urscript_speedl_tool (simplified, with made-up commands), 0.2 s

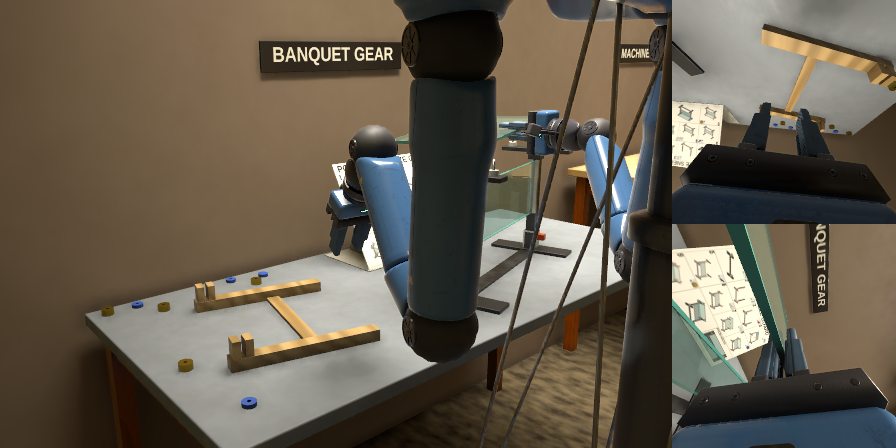R 396 152 1427, -62 0 78, -2 -100 -1, 10. L 13 322 1084, -20 86 46, -89 3 -45, 36. Base. Camera 532, -1 25 97, 100 2 0

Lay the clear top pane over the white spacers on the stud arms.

right: speedl(in_tool([-0.180, -0.083, -0.096, 0.04, -0.23, 0.03]), a=5)
right: rq_move(255)
left: speedl(in_tool([0.000, 0.000, 0.000, 0.00, 0.00, 0.00]), a=5)
left: rq_move(157)
set_base([0.000, 0.000, 0.00])
